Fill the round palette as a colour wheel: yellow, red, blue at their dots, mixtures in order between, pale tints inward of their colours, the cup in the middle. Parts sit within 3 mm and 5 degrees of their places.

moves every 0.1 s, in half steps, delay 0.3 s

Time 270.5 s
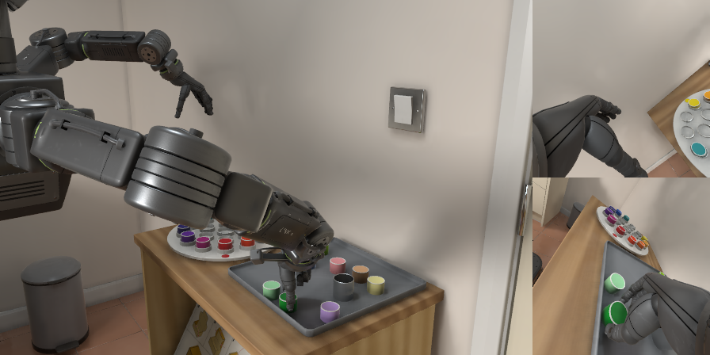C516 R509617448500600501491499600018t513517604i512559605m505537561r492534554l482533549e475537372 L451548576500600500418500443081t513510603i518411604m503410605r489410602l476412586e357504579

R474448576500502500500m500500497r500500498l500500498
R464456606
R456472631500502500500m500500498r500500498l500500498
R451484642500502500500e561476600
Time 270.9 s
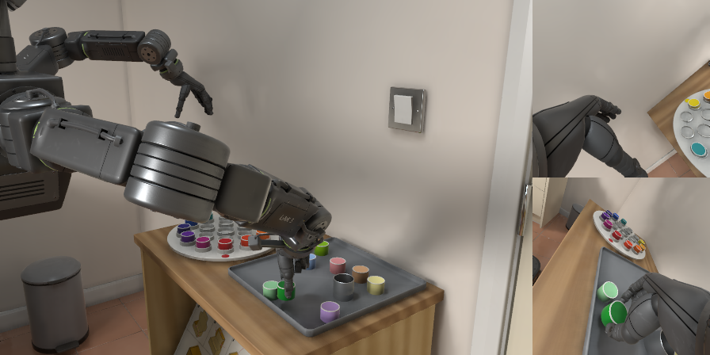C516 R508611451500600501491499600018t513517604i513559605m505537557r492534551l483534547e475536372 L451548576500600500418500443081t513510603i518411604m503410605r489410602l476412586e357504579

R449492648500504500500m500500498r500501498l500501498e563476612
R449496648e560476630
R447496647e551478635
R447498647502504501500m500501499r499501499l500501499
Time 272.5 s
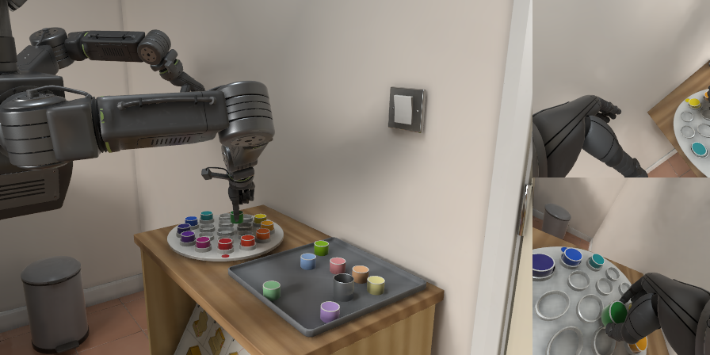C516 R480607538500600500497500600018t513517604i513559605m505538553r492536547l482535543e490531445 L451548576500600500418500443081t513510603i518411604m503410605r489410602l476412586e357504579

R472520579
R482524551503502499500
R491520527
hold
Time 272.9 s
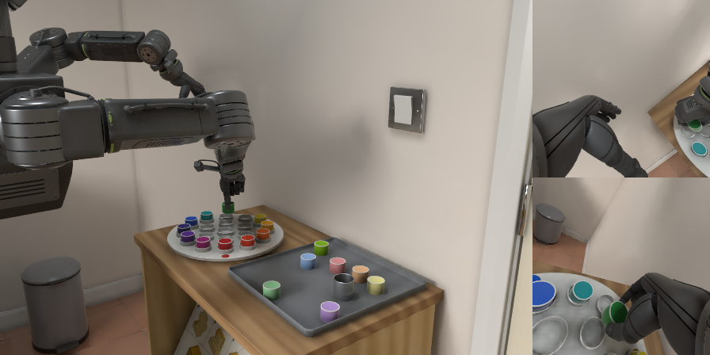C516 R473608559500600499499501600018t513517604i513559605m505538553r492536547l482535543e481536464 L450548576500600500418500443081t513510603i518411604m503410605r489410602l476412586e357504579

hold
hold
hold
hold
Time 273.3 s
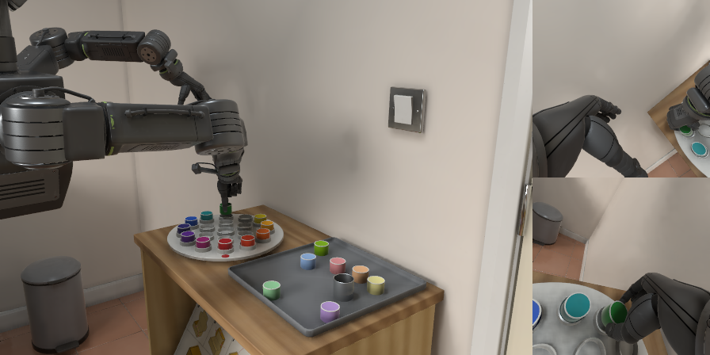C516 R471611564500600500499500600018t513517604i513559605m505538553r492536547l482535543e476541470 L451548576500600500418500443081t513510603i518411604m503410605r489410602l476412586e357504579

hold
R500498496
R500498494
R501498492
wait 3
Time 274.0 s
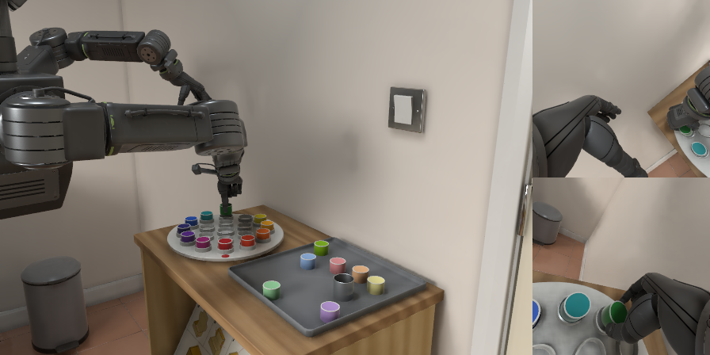C516 R471611564500600500500500600018t513517604i513559605m505538553r492536547l482535543e476541470 L451548576500600500418500443081t513510603i518411604m503410605r489410602l476412586e357504579

hold
R497500497
R496506499
R496514499
R499520497
R499520497
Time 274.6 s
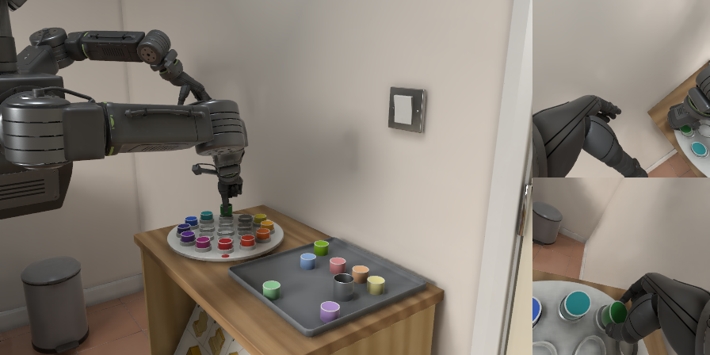C516 R472611563500600500500500600018t513517604i513559605m505538553r492536547l482535543e476541470 L451548576500600500418500443081t513510603i518411604m503410605r489410602l476412586e357504579

R499516497e493510506
R499510497e494504504
hold
hold
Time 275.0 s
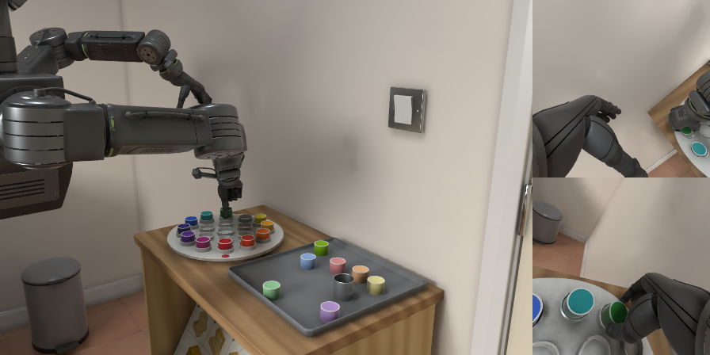C516 R472614564500600500500500600018t513517604i513559605m505538553r492536547l482535543e475543470 L451548576500600500418500443081t513510603i518411604m503410605r489410602l476412586e357504579

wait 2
R498500495t501506499i501494499
Rt500499500i500499500
Ri500501500
R499498497t500498500i500501500
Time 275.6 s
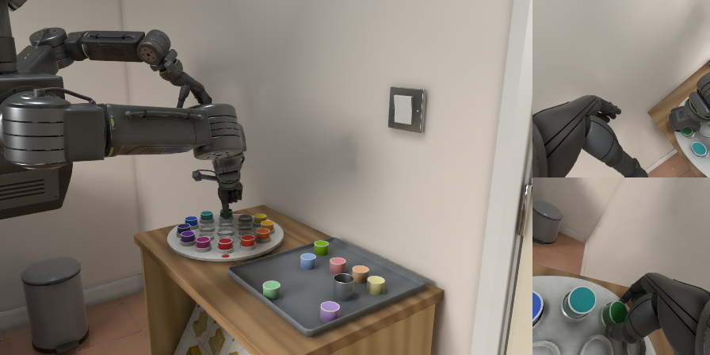C516 R472615564500600500500500600018t513517604i513559605m505538553r492536547l482535543e475543471 L451548576500600500418500443081t513510603i518411604m503410605r489410602l476412586e357504579

R501488496t500498500i500502500
R506476491t500497500i500503500
R517464479t500496500i500506500m500499503r500500502l500499503
R534458464500502500500t500497500m500499506r500499503
R558460441500506500500m500499506r500498506l500499505
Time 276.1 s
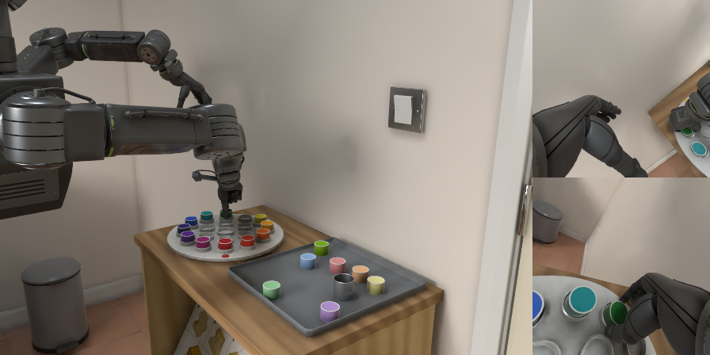C516 R472615563500600500500500600022t513515604i512561605m505538553r492536547l482535543e475543471 L451548576500600500418500443081t513510603i518411604m503410605r489410602l476412586e357504579

R579468422500510500500m500500505e549470427
R595478409500512500500m500500504r500500503e550476419
R602488401499514502500r500500502l500500501e547484411
R606494398499514502500r500500502l500500501e542496411
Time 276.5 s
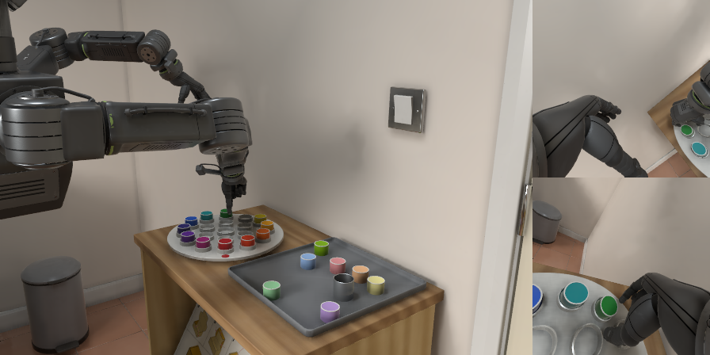C516 R476610560500600500500500600027t513511604i512566605m505536558r492535550l482534546e479539466 L450548576500600500418500443081t513510603i518411604m503410605r489410602l476412586e357504579

R606498398499514502500e536500411
R606498398500516500500
R606498398498516499500r500500501
R606498398498516499500
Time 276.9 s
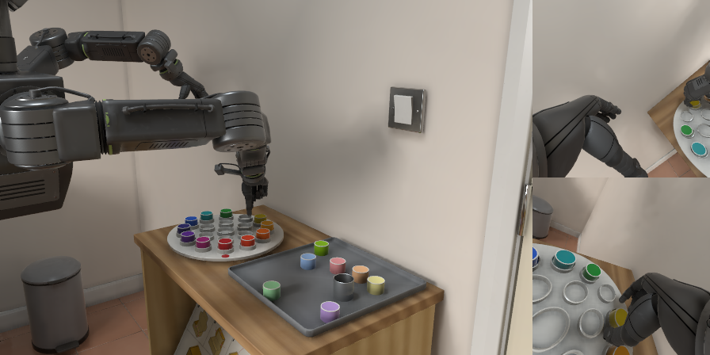C516 R491608546500600501507499600028t513511604i512567605m505536562r492534554l482534549e487535453 L451548576500600500418500443081t513510603i518411604m503410605r489410602l476412586e357504579

R606498398498516499500l501499501
R606500398500516500500e512516427
R602502401500514500500e508518437
R592508410500512500500e504518448
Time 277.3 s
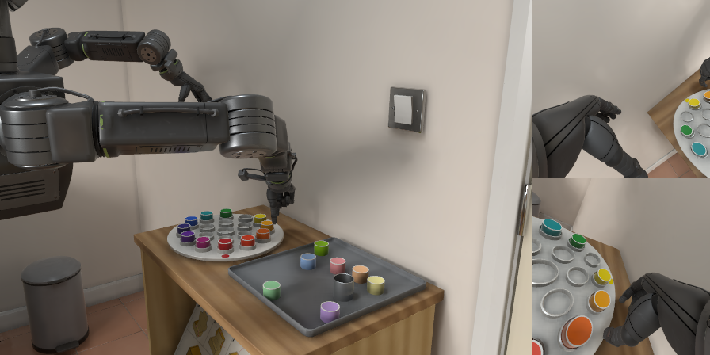C516 R508607531500600500515500599028t513511604i512567605m505536562r492534555l482534549e491536439 L451548576500600500418500443081t513510603i518411604m503410605r489410602l476412586e357504579

R579512422
R558518441498506499500
R540520460
R520516478
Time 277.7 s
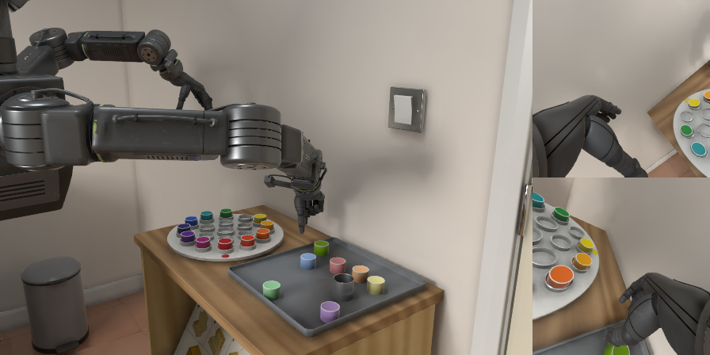C516 R524608516500600500523500597028t513511604i512567605m505536562r492534556l482533550e493538428 L451548576500600500418500443081t513510603i518411604m503410605r489410602l476412586e357504579

R509510489
hold
hold
hold
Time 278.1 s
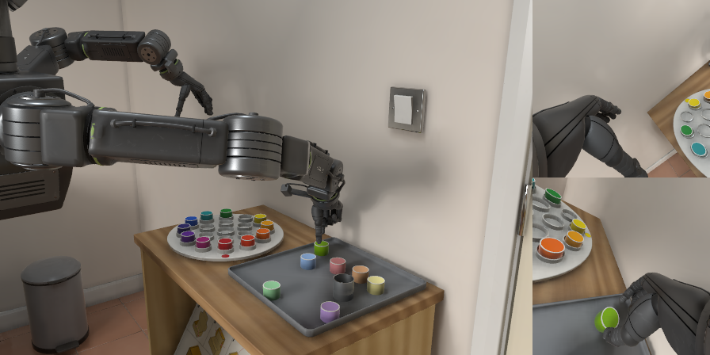C516 R532611508500600500525500597028t513511604i512567605m505536562r492534556l482533550e493541425 L451548576500600500418500443081t513510603i518411604m503410605r489410602l476412586e357504579

hold
hold
R497498501
R497498503
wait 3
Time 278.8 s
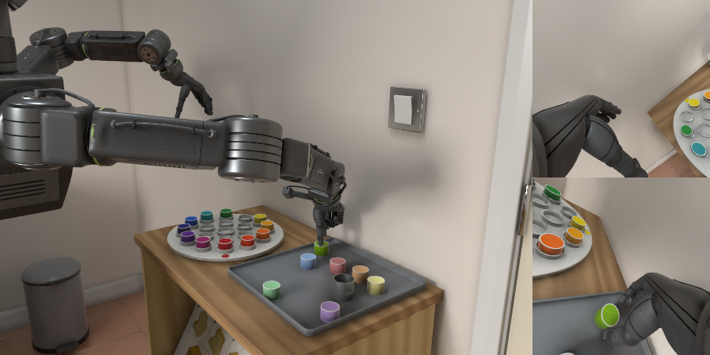C516 R532611508500600499526501597028t513511604i512567605m505536562r492534556l482533550e493542425 L451548576500600500418500443081t513510603i518411604m503410605r489410602l476412586e357504579

hold
R496508499
R496520499
R496528499
R498528499
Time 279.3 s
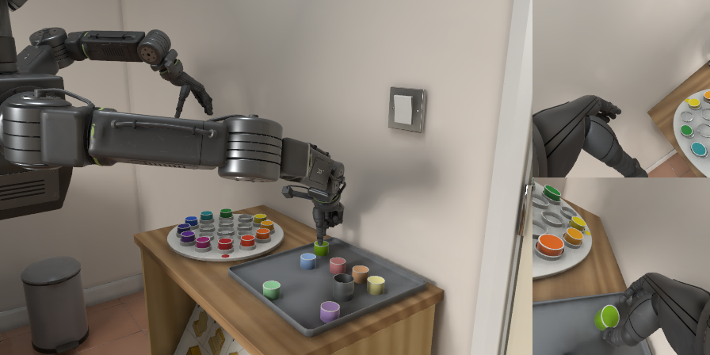C516 R532611508500600499526501597028t513511604i512567605m505536562r492534556l482533550e493542425 L451548576500600500418500443081t513510603i518411604m503410605r489410602l476412586e357504579

R496520499
hold
hold
hold
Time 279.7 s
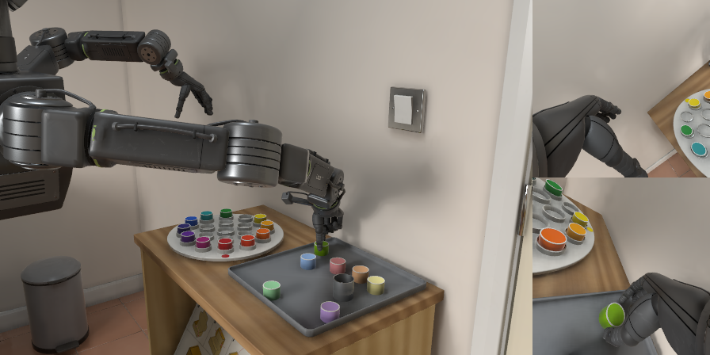C516 R532616509500600499525501597028t513511604i512567605m505536562r492534556l482533550e493544426 L451548576500600500418500443081t513510603i518411604m503410605r489410602l476412586e357504579

R499500497
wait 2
Rt500503500i500497500
R498500499t500505500i500495500
Rt500505500i500495500
Rt500505500i500495500
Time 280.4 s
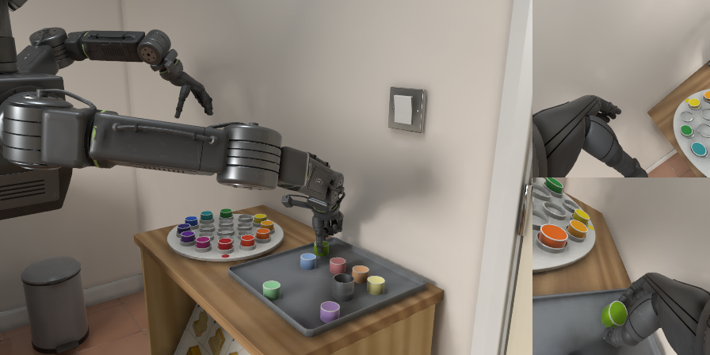C516 R532617508500600499526500597028t513511604i512567605m505536562r492534556l482533550e492545426 L451548576500600500418500443081t513510603i518411604m503410605r489410602l476412586e357504579

Rt500504500i500495500
Rt500504500i500495500
Rt500502499i500497499
R496494499t500507499i501492498m500500499r500500498l500500499
R496486499t501511498i502488497m500500497l500500498
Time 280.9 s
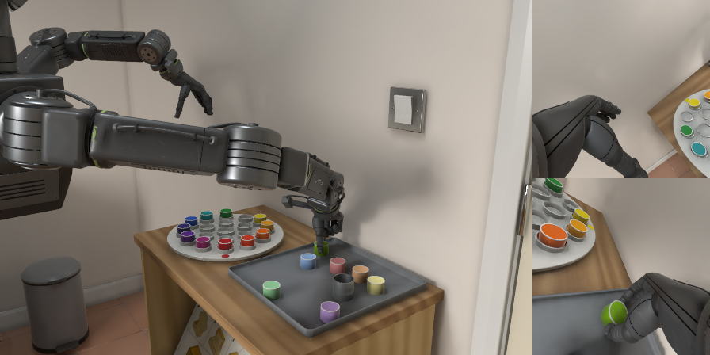C516 R532617508500600499526500597019t513517605i512561606m505536562r492534556l482533550e492545426 L451548576500600500418500443081t513510603i518411604m503410605r489410602l476412586e357504579

R495472502t501512498r500500497l501500498
R487454510t501513497i501488497m500500497l501500498
R475442524500498500500m500500497r500500498l501500498e503462508
R451440551500496500500r500500498l500500498e501456524
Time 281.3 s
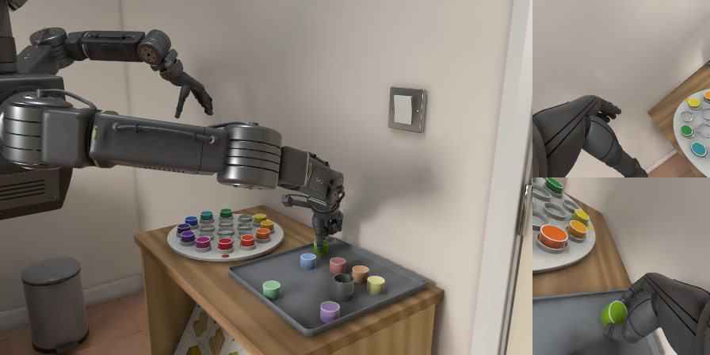C516 R532616509500600499525501597018t513517604i513559605m505536560r492534554l482533549e492545426 L451548576500600500418500443081t513510603i518411604m503410605r489410602l476412586e357504579

R428444577500494500500m500500497r500500498l500500498e499460545
R412462596500492500500e495468567
R401478607500490500500m500500498r500500498l500500498e488478577
R398490610500488500500e484488593
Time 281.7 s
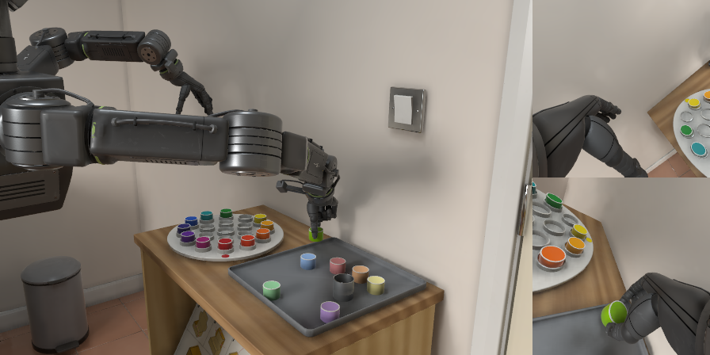C516 R528608513500600500525500597017t513518604i512559605m505536557r492534551l483533546e493540427 L451548576500600500418500443081t513510603i518411604m503410605r489410602l476412586e357504579

R397494612502486501500m500501498r500501498l500501499e478494597
R397496612502486501500
R397496612502486501500
R395500611500488500500
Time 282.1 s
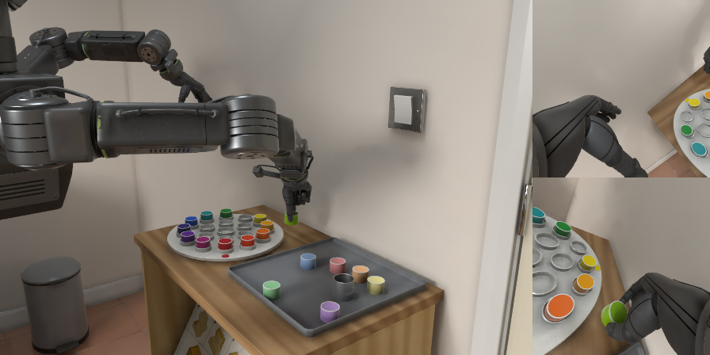C516 R513605529500600499519501598017t513518604i512559605m505536555r492534549l482533544e492535437 L451548576500600500418500443081t513510603i518411604m503410605r489410602l476412586e357504579

R398504608500488500500t500512498r500501499l500501499
R407514598e447522599
R422522581501492498500
R445528556
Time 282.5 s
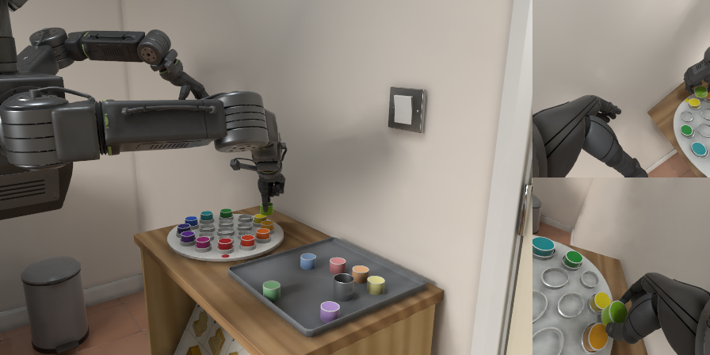C516 R498605547500600499512501599018t513518604i512559605m505537553r492534548l482534544e487535452 L451548576500600500418500443081t513510603i518411604m503410605r489410602l476412586e357504579

R465530533r499501499
R483524515
R491514505502500501500
hold
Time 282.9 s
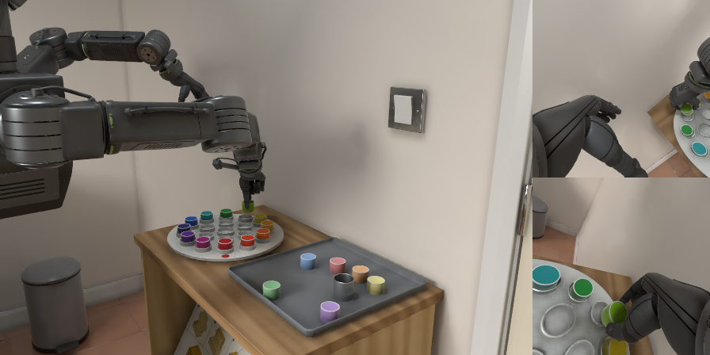C516 R486608559500600499508501600018t513518604i512559605m505537553r492535548l482535543e480538465 L450548576500600500418500443081t513510603i518411604m503410605r489410602l476412586e357504579

hold
hold
hold
hold
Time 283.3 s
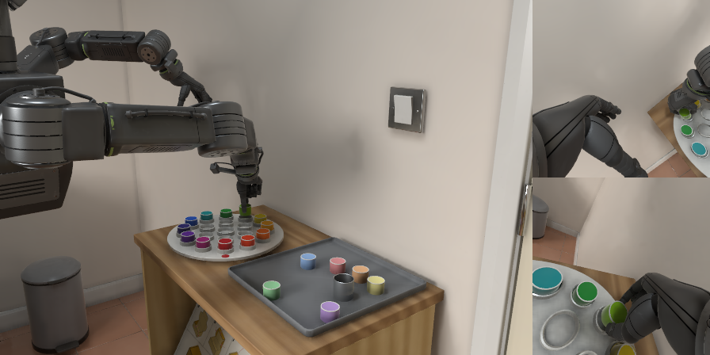C516 R485611561500600499508501600018t513518604i512559605m505537553r491536547l482535543e478541468 L451548576500600500418500443081t513510603i518411604m503410605r489410602l476412586e357504579

hold
R500496494
hold
R500496494
hold
R500498496
hold
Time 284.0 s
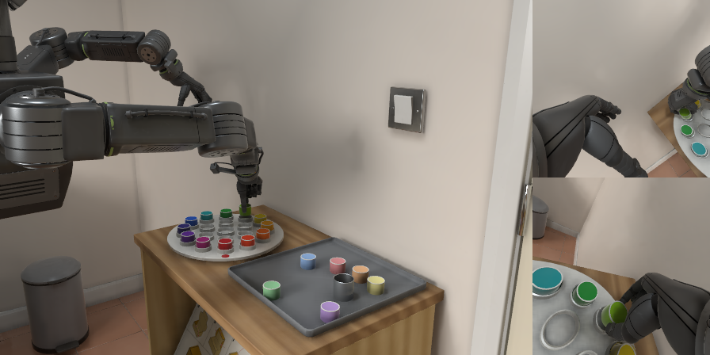C516 R485611561500600499508501600018t513518604i512559605m505537553r491536547l482535543e478541468 L451548576500600500418500443081t513510603i518411604m503410605r489410602l476412586e357504579

hold
R499502497
R499506497
R499516497
R499522497
R497522497
R498520495
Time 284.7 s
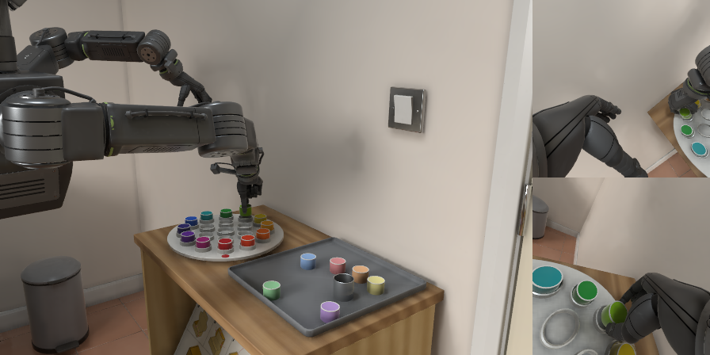C516 R485611561500600499508501600018t513518604i512559605m505537553r491536547l482535543e478541468 L451548576500600500418500443081t513510603i518411604m503410605r489410602l476412586e357504579

hold
R500506496
hold
hold
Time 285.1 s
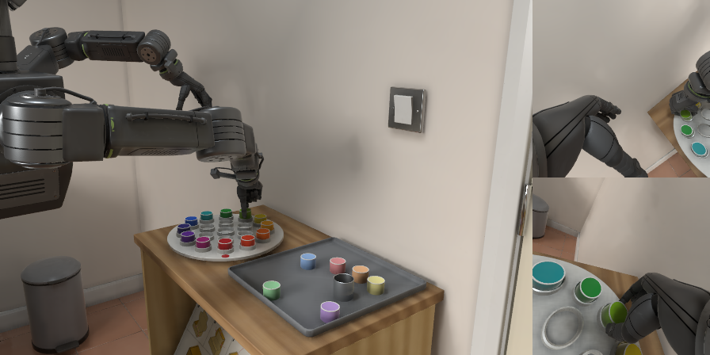C516 R485614561500600499508501600018t513518604i512559605m505537553r491536547l482535543e477544468 L450548576500600500418500443081t513510603i518411604m503410605r489410602l476412586e357504579

Rt500510498i501491498
R499502497t500503500i501497500
Rt500499500i500501500
R500498496t500499500i500501500
R500488494t500498500i500502500
R504476489t500498500i500502500
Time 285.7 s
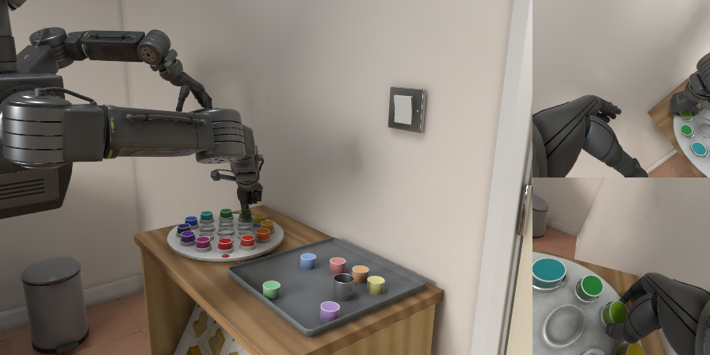C516 R485615561500600499508501600019t512517605i512560605m505537553r491536547l482535543e477544468 L450548576500600500418500443081t513510603i518411604m503410605r489410602l476412586e357504579

R514462476500502500500t500495500i500505500m500500501r500499501l500500501
R527456455t500496500i500505500m500499505r500500503l501498502e532460463
R546460428500506500500m500499506r500499503l500498504
R563468402500508500500m500499506r500499506l500499503
